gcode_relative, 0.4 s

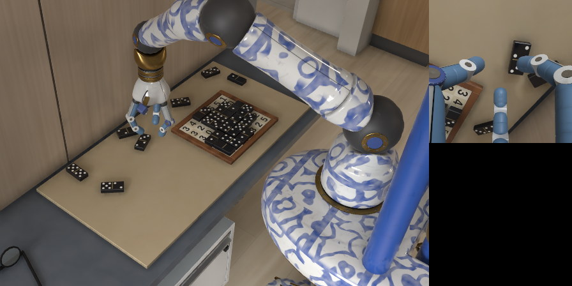R 571 55 72, -5 6 -100, 100 -3 -5, 43, tips 0 -30 146, 26 15 146, -26 15 146. Base. Camera -147 835 995, 41 -61 -68, -80 -60 5

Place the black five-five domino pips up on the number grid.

G91 G1 X31.9 Y102.2 Z-6.5 A-1.8 B-1.4 C-0.9 S41.1
M100 (thumb) 0.0 0.2 0.4
M100 (middle) 0.3 -0.3 1.2
